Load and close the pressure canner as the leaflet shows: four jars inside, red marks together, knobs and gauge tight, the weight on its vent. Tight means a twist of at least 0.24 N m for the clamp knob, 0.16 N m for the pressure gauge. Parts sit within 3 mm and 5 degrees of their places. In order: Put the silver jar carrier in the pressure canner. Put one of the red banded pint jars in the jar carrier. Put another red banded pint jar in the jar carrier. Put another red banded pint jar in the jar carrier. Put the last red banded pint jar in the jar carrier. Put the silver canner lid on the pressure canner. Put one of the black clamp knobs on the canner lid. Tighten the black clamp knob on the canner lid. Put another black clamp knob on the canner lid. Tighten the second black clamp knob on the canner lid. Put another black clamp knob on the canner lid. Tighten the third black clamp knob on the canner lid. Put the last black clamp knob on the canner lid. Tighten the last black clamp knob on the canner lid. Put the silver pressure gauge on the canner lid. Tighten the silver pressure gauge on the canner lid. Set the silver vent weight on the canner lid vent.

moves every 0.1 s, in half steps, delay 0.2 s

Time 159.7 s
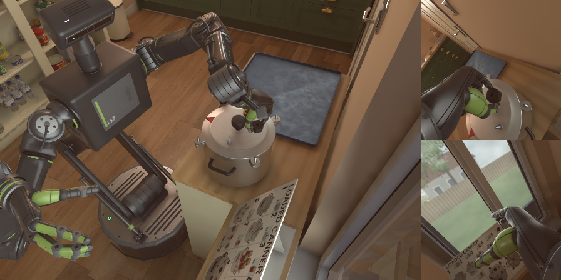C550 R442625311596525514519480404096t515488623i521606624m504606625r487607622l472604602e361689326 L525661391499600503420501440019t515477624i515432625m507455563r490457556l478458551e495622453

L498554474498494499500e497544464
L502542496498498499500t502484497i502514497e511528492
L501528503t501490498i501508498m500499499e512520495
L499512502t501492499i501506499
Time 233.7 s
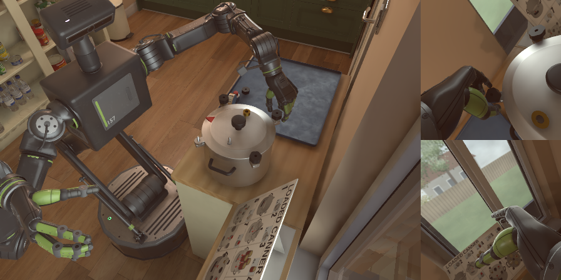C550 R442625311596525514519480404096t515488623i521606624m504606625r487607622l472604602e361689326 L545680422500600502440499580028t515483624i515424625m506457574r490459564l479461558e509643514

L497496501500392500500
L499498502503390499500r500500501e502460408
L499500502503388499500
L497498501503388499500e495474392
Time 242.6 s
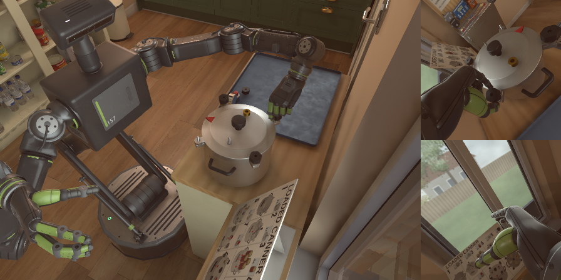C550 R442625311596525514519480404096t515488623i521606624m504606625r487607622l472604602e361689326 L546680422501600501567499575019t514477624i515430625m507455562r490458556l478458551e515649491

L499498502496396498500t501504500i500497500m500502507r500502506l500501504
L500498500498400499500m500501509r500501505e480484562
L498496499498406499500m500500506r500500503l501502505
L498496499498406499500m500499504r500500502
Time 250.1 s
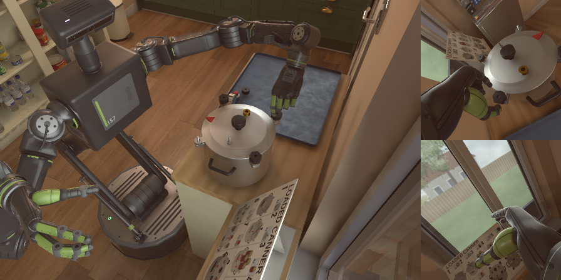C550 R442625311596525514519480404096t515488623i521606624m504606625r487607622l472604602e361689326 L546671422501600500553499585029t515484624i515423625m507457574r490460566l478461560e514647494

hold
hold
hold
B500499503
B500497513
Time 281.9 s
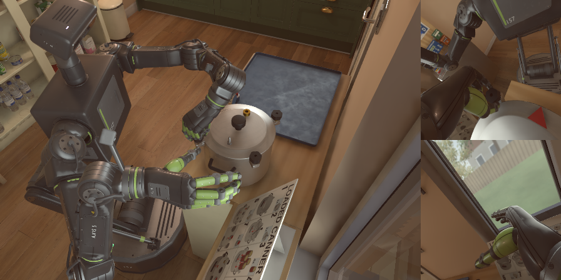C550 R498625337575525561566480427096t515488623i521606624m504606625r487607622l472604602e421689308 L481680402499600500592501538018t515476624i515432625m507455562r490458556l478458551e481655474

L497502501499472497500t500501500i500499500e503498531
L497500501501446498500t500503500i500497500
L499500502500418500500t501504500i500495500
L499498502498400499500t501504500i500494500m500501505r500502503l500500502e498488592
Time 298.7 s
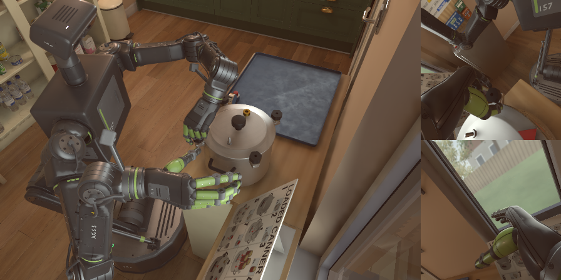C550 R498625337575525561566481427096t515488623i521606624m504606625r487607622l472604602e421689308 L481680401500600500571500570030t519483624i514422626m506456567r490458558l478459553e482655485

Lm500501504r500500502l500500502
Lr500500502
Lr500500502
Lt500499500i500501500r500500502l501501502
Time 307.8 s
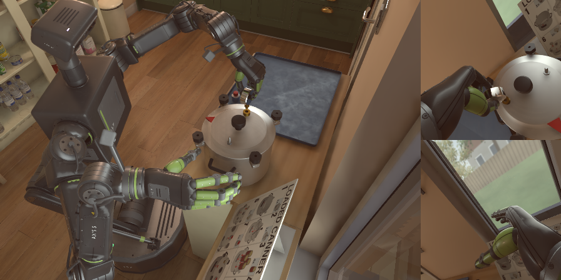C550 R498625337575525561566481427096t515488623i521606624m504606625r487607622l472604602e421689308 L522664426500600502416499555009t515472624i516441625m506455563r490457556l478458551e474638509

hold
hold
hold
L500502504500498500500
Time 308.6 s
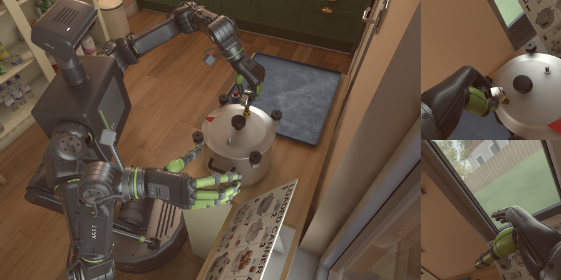C550 R498625337575525561566480427096t515488623i521606624m504606625r487607622l472604602e421689308 L522666426500600502415499553009t515472624i516441625m506455563r490457556l478458551e475639509

L499508502
L498508504
L496506503
Lt503482494i502516494
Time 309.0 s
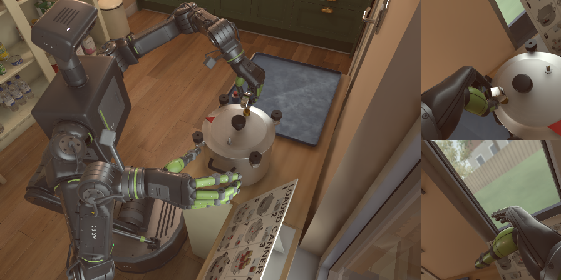C550 R498625337575525561566480427096t515488623i521606624m504606625r487607622l472604602e421689308 L522668426500600502415499553009t515472624i516441625m506455563r490457556l478458551e475640509

L497502501
L499498502
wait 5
L499498502500526500500
L497498501500556500500
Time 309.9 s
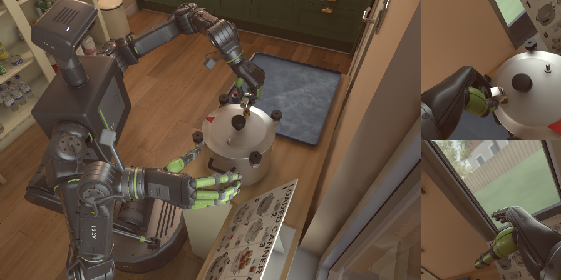C550 R498625337575525561566480427096t515488623i521606624m504606625r487607622l472604602e421689308 L522669426500600502415499553009t515472624i516441625m506455563r490457556l478458551e475641509

L497498501500580500500
L497498501500592500500
L497500501500596500500
L497500501500600500500
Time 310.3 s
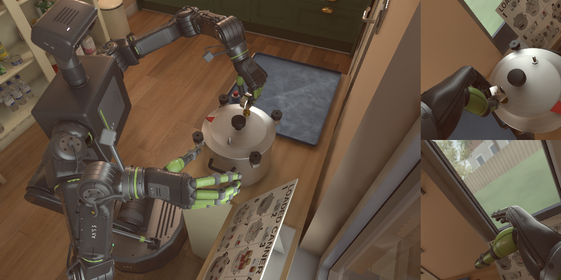C550 R498625337575525561566480427096t515488623i521606624m504606625r487607622l472604602e421689308 L522668426500600502440499580009t517472624i516440625m506455563r490457556l478458551e476645510

L496500503500600500500
L496500503497592501500
L496500503498560499500t499483495i503517494
hold
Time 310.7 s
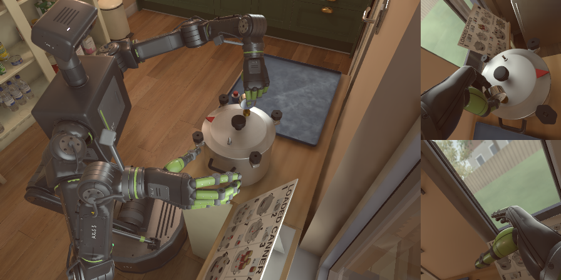C550 R498625337575525561566480427096t515488623i521606624m504606625r487607622l472604602e421689308 L522668426501600501499499600009t518472624i516440625m506455563r490457556l478458551e480651499

hold
hold
L498498504t499487497i502513496
L497498505t500496499i501505499
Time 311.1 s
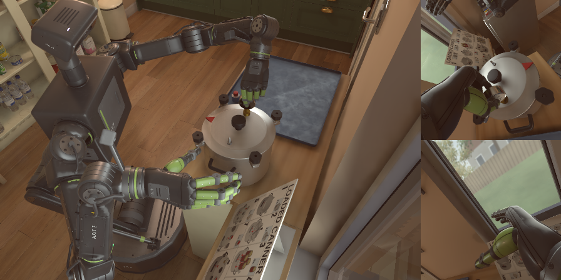C550 R498625337575525561566480427096t515488623i521606624m504606625r487607622l472604602e421689308 L522668426501600500534500594009t517471624i516440626m506455563r490457556l478458551e481650492

Lt500501500i500499500
Lt501503500i500497500e498494504
L497498505500498500500t500505500i499496499
Lt499517500i499481499m500502503r500502504l500502504
Lt499522500i500472498m500501503l500501503
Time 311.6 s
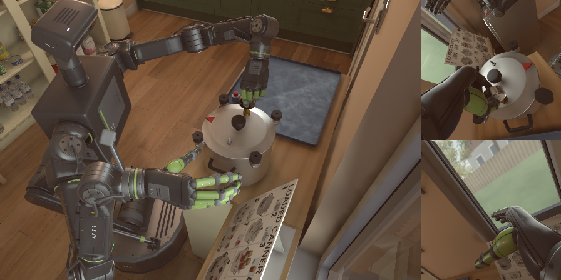C550 R498625337575525561566480427096t515488623i521606624m504606625r487607622l472604602e421689308 L522668426501600500534500594011t517473624i515438626m506455563r490457556l478458551e481650493

L497498501t499516500i501480499m500501507r500502507l501502505
L497498501500498500500t499507500i501492500m500501507r500501504l501501502
Li500500501m500500506r500500504l500500502
Lm500500504r500500502l500500502
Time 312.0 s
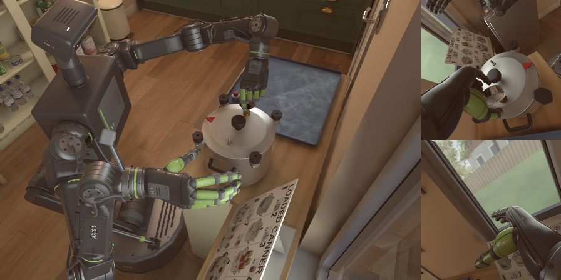C550 R498625337575525561566480427096t515488623i521606624m504606625r487607622l472604602e421689308 L522668426501600500533500594044t516493624i515412625m506456567r490459560l478460554e481649493

Lr500500502
L499498502500498500500r500500502
L499498502500494500500l501500502
L498498504500476500500r500501501
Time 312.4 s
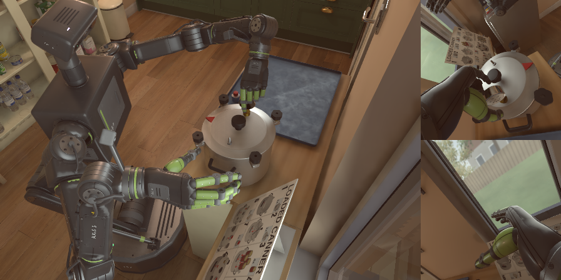C550 R498625337575525561566480427096t515488623i521606624m504606625r487607622l472604602e421689308 L522668426501600500532499595045t515494624i515412626m506457573r490459564l478460557e481649493

L498498504500452500500
L498496504498428499500
L496496503498414499500e484492567
L497496501498408499500
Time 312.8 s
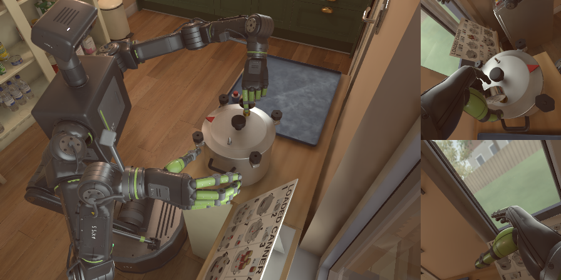C550 R498625337575525561566481427096t515488623i521606624m504606625r487607622l472604602e421689308 L522668426501600501513499599045t515494624i515412626m506457574r490460566l479461559e480650499

L497496501498406499500
L498496499498404499500e484458516
L499496502497406501500
L499498502499406502500
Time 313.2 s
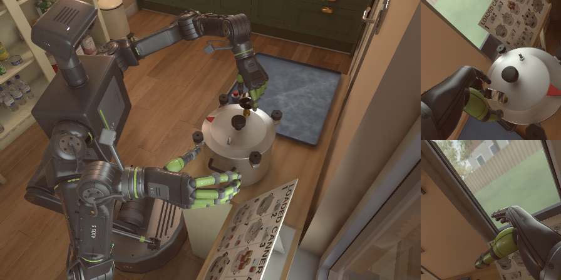C550 R498625337575525561566480427096t515488623i521606624m504606625r487607622l472604602e421689308 L522668426501600501449499586045t515494624i515412626m506457574r490460566l479461559e476647511

L499498502500410500500
L499496502498444499500e497472471
L497496501500480500500
hold
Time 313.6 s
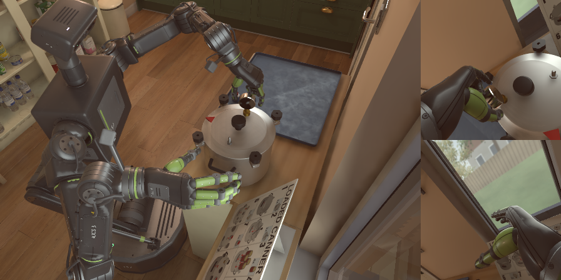C550 R498625337575525561566480427096t515488623i521606624m504606625r487607622l472604602e421689308 L522668426500600501406500533045t515494624i515412626m506457574r490460566l479461559e475638507

hold
hold
hold
L498500504t500488500i500511500
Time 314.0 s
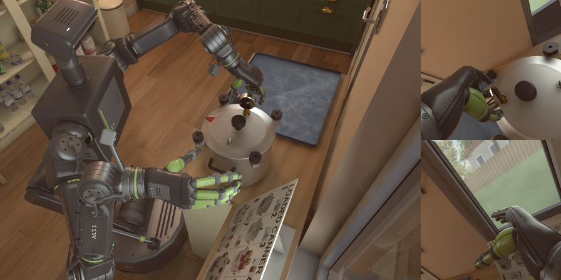C550 R498625337575525561566480427096t515488623i521606624m504606625r487607622l472604602e421689308 L522668426500600502403500525045t515494624i515412626m506457574r490460566l479461559e474636505

L497502505500502500500
Lt500489500i500511500
Lt500501500i500499500
Lt500495499i501506499m500500498r500499498l500500499
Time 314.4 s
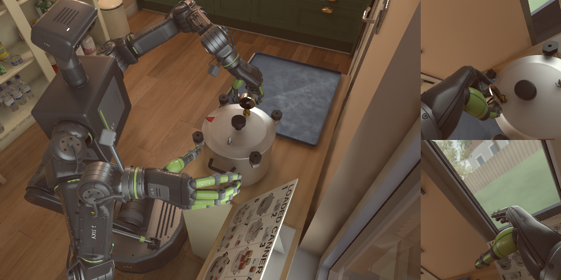C550 R498625337575525561566480427096t515488623i521606624m504606625r487607622l472604602e421689308 L522669427500600502403500525033t515486624i515421626m506457574r490460566l479461559e475636506

L499500502500506500500t500488498i501512498m500500497r500500497l500500497
L499500502500528500500t500485498i501514498m500500497r500500497
L498498504500552500500t501481497i502517497m500500497r500500497l501500498
L498498504500572500500i502517497m500500497r500500497l501499498
L499500502499586502500t500481497i502518497m500500497r500500497l501499498
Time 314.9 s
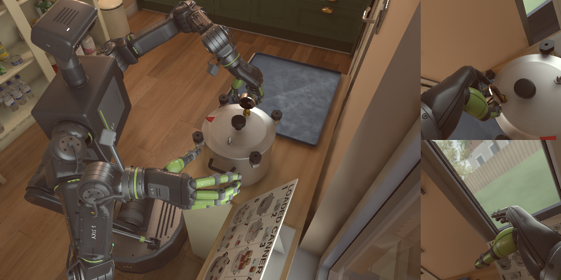C550 R498625337575525561566480427096t515488623i521606624m504606625r487607622l472604602e421689308 L522669427500600502405499530032t516486624i515422625m506457571r490460564l479460557e475637507

L497500501499592502500m500500497r500500497l500500498
L497500501498596499500m500500497r500499497l500500498e513534489
L496500503498596499500
L498500504500596500500m500500497r500499498l500499498
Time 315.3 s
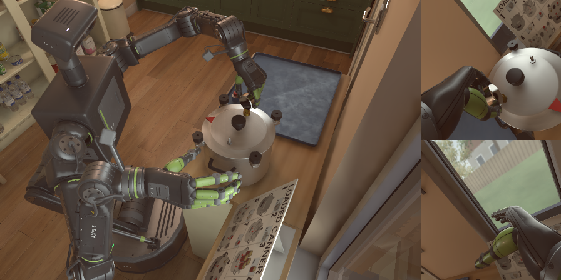C550 R498625337575525561566480427096t515488623i521606624m504606625r487607622l472604602e421689308 L522669426500600502442498581031t516485624i515422625m507457567r490460560l479460554e476646511

L499500502500596500500
L499500502500588500500
L496500503498556499500m500498499r499499499l500499499
L496500503500520500500
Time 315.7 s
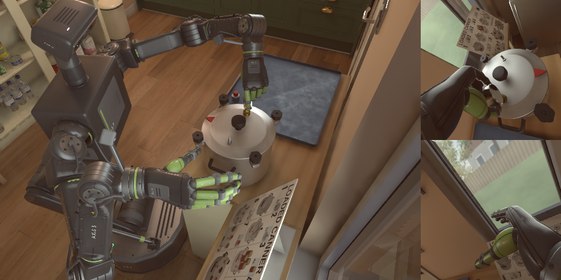C550 R498625337575525561566480427096t515488623i521606624m504606625r487607622l472604602e421689308 L522668426500600501510499600031t516485624i515422625m507457564r490459557l479459552e480650500

hold
Lr500498499
Lt500486498i501513498r500499499
L499498502t500495500i500505500r500501500
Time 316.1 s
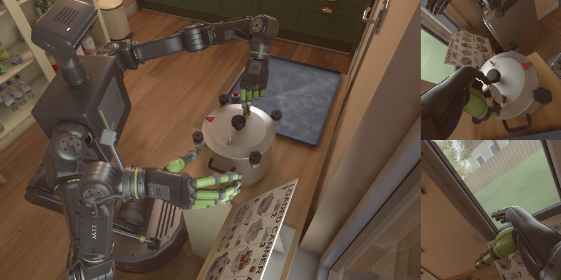C550 R498625337575525561566480427096t515488623i521606624m504606625r487607622l472604602e421689308 L522668426500600500534500594032t515485624i515422625m507455563r490458556l478458551e481650493

Lt500501500i500499500
L499498502499500497500t500503500i500497500
L499498502499494497500t500505500i500495500
L499498502498472499500t500509500i500491500m500501505r500501502l500502504
L498498504500446500500t500506500i500493500m500502507r500501506l500501503e492502557
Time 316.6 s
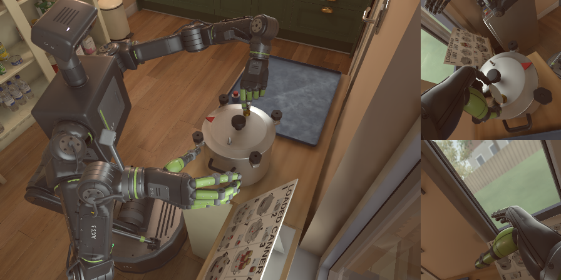C550 R498625337575525561566480427096t515488623i521606624m504606625r487607622l472604602e421689308 L522668426501600501534499594035t515488624i515420625m507455563r490459556l478458551e481649493

L498496504500420500500m500502507r500501505l501502506
L498494504498404499500m500500506l500500503
L497496501498398499500m500500504r500500502l500500503e478472557
L497496501497398501500m500500503r500500502l500500502
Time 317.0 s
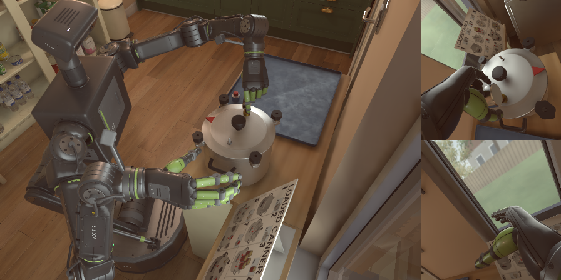C550 R498625337575525561566480427096t515488623i521606624m504606625r487607622l472604602e421689307 L522669426501600502497499600045t515495624i515412625m507457569r490460561l478460555e479650503

L497496501497398501500r500500502
L499498502498396499500t500499500r500500502
L500496500498394499500r500500502l501500501e492444459
L498496499497390501500r500500502
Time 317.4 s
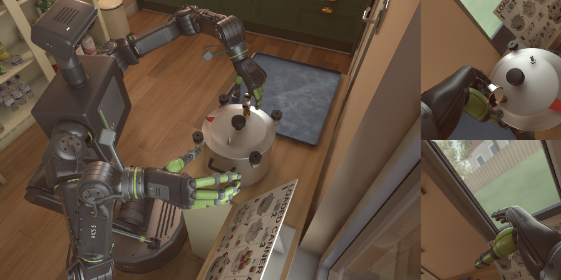C550 R498625337575525561566480427096t515488623i521606624m504606625r487607622l472604602e421689308 L522668427501600501435499576045t515495624i515412625m507457574r490460563l478460558e475642511

L497496501500388500500l501501501
L498498504502388501500
L496500503502388501500e496472393
L495500502501390503500e482462386
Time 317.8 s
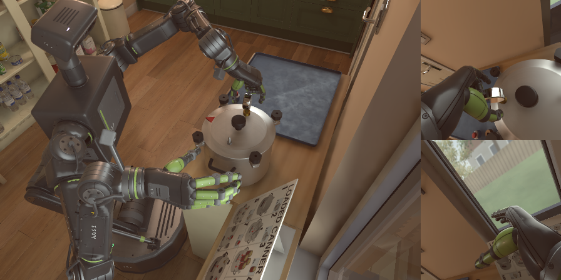C550 R498625337575525561566480427096t515488623i521606624m504606625r487607622l472604602e421689307 L522669426500600501400500507045t515494624i515412625m507457574r490460566l479460559e474632500

L495496502502396501500e473464385
L496496503502404501500
L496498503502418501500e482508404
L498502504500452500500
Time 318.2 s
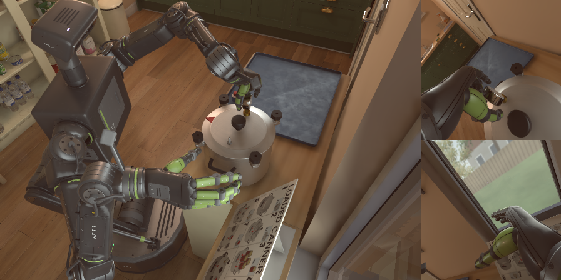C550 R498625337575525561566481427096t515488623i521606624m504606625r487607622l472604602e421689307 L522669427499600502428500431045t515494624i515412625m507457574r490460566l479461560e471625477

L497496501
L496498503500498500500
hold
hold
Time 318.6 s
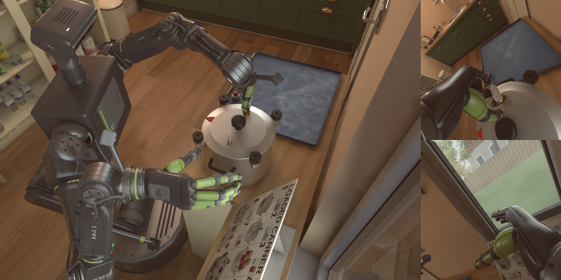C550 R498625336575525561566481427096t515488623i521606624m504606625r487607622l472604602e421689308 L522669427499600502468501405045t515494624i515412625m507457574r490460566l479461560e469626465

L498500504t500494500i500506500
L499502506499502502500t500488500i500512500
Lt500488500i500512500
Lt500499500i500501500
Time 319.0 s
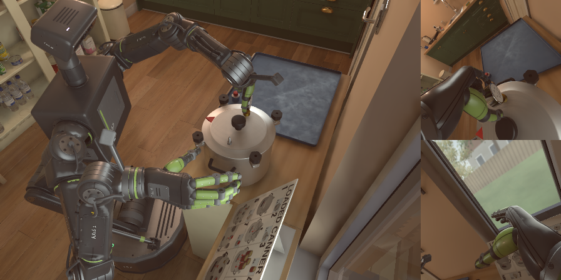C550 R498625337575525561566480427096t515488623i521606624m504606625r487607622l472604602e421689308 L522669427499600502468502405043t515493624i515413625m507457574r490460566l479461560e469626464

L498500504t500495500i501505500m500499499r500499499l500500499
L498502504500506500500t501488499i502512499m500500497r500500497l500500497
L498500504500528500500t501483498i502516498m500500497e505498528
L499498502500554500500m500500497r500500497l501500497
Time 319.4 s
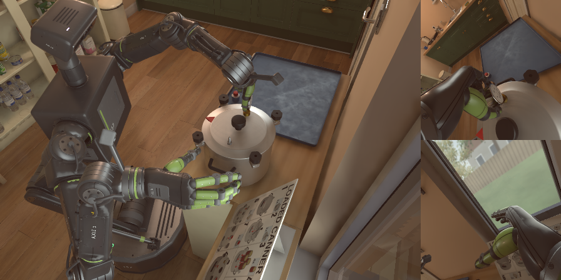C550 R498625337575525561566480427096t515488623i521606624m504606625r487607622l472604602e421689308 L522669427498600502468501405033t515487624i515421626m507457573r490460566l479461559e469626465

L499498502498580499500t501481497i502518497m500500497r500500497l501499497
L499498502498600499500m500500497r500500497
L498498504498608499500m500500497r500500497l500500498
L499498502498610499500m500500497r500499497l500500498
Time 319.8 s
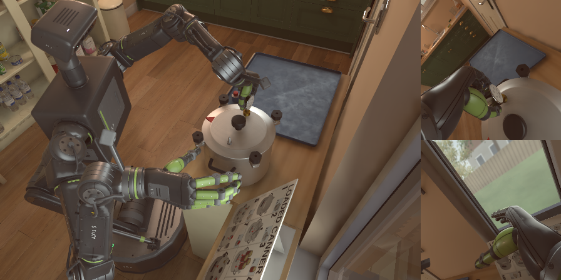C550 R498625337575525561566480427096t515488623i521606624m504606625r487607622l472604602e421689307 L522670427498600502435501424031t515485624i515422626m507457569r490460562l479461556e470624476

L499498502499610502500
L499498502499610502500m500500497r500499498l500499498
L499498502497606501500e505544575
L499500502497604501500
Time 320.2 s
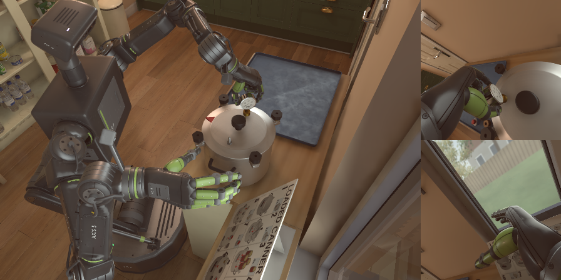C550 R498625337575525561566480427096t515488623i521606624m504606625r487607622l472604602e421689307 L522670427499600503400499497031t516485624i516423626m507457566r490459558l479460553e471626499

L499500502499602502500m500499499r499499499l500499499
L498500504499602502500
L498500504499602502500
L498500504499600502500m500499500r500498499
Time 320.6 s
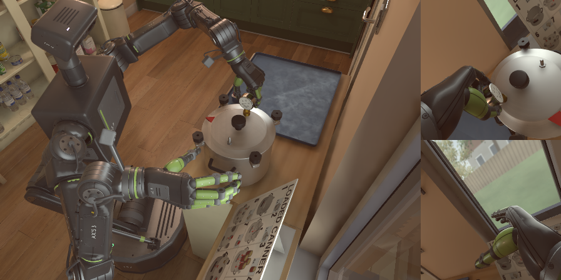C550 R498625337575525561566480427096t515488623i521606624m504606625r487607622l472604602e421689307 L522669427500600503427498568031t516485624i516422626m507456563r490459557l478459552e473637512

L496500503499602502500
L496500503499604502500
L496500503499588502500
L496500503500546500500
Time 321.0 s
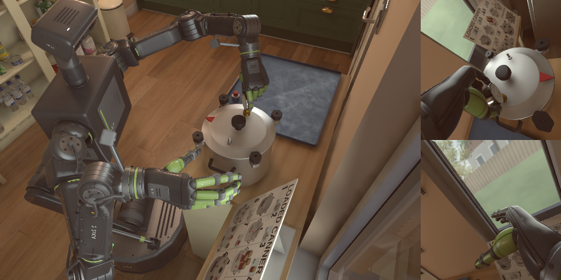C550 R498625337575525561566480427096t515488623i521606624m504606625r487607622l472604602e421689307 L522669427500600501494499600031t516485624i516422626m507455563r490457556l478459551e478647505

L496500503
hold
L496500503500500500500
Lt501490499i500510499
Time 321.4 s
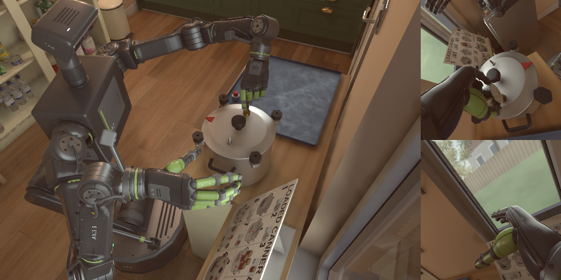C550 R498625337575525561566481427096t515488623i521606624m504606625r487607622l472604602e421689307 L522669426500600500533500594031t515485624i516422626m507455563r490457556l478459551e480648494

L497498501501498498500t500499500i500501500
L497496501t500502500i500498500
L499496502499498497500t501503500i501496500
L499496502498486499500t501508500i501491500m500501502r500501502l500501501
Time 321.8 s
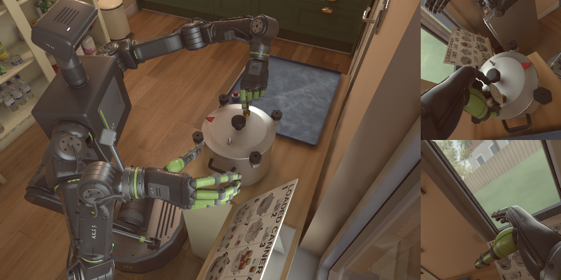C550 R498625337575525561566480427096t515488623i521606624m504606625r487607622l472604602e421689307 L522669426500600501533499594033t514486624i515421626m507455563r490457556l478459551e480648494

L499496502498462499500t501509500i500492500m500501506r500503503l500501503e496498541
L498496504500436500500t500506500r500502507
L498496504500414500500t500502500m500500506r500500505l501501505
L499496502498400499500t500499500m500500505r500500503e476474565
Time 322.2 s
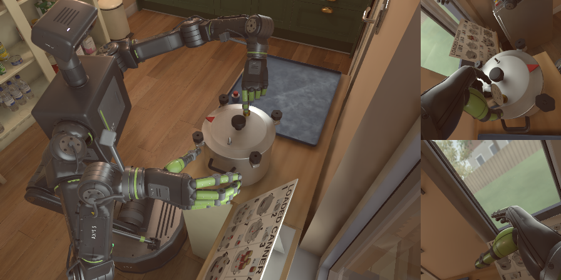C550 R498625336575525561566481427096t515488623i521606624m504606625r487607622l472604602e421689307 L522669426501600500520499598043t515493625i516413626m507456565r490458558l478459552e480648498

L497496501498396499500m500500505r500500502l500500503
L497496501498398499500r500500502l500500502
L498496499498400499500r500500502e480444498
L499498502498400499500r500500502
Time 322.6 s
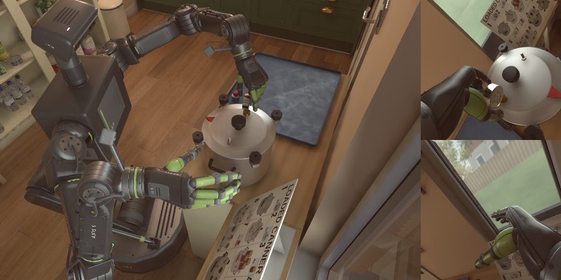C550 R498625337575525561566480427096t515488623i521606624m504606625r487607622l472604602e421689307 L522669427501600502444499583045t515494624i515412626m507456573r490459563l478460557e475643511

L497498501497396501500l500500501
L497496501499392502500r500501501e493448428
L499496502500390500500
L499498502500388500500l501501501
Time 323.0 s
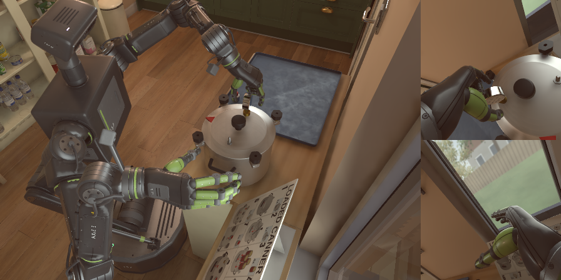C550 R498625337575525561566480427096t515488623i521606624m504606625r487607622l472604602e421689307 L522669426500600501402500521045t515494624i515412626m507456574r490459565l478460559e472631507

L496500503502388501500e499484388
L496500503503388504500
L495498502501398503500e494508390
L494502503501408503500e492514398
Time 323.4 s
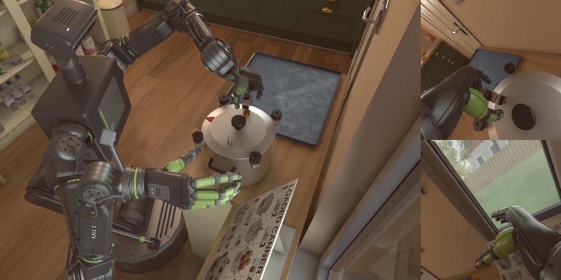C550 R498625337575525561566480427096t515488623i521606624m504606625r487607622l472604602e421689307 L522669427500600502419501442045t515494624i515412626m507456574r490460566l479461560e471624487

L494500503502426501500e482508411
L495498502500460500500
L497496501
hold
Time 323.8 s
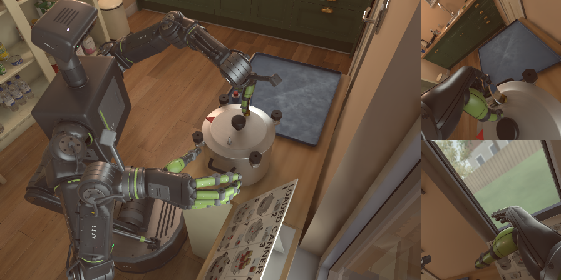C550 R498625337575525561566480427096t515488623i521606624m504606625r487607622l472604602e421689307 L522669427499600502467501406045t515494624i515412626m507456574r490460566l479461560e469626466

hold
hold
Lt500497500i500502500
L498500504t500489500i500511500
L497502505t500489500
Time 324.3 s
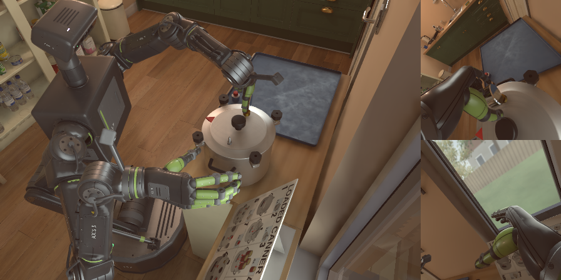C550 R498625337575525561566480427096t515488623i521606624m504606625r487607622l472604602e421689307 L522669427499600502468501405045t515494624i515412626m507456574r490460566l479461560e469626464

Lt500490500i500511500
Lt500498500i500502500
L498500504502506501500t500491499i500507499m500500498r500499498l500499498
L498500504502528501500t501484497i501514497m500500497r500500497l501500497e510500528
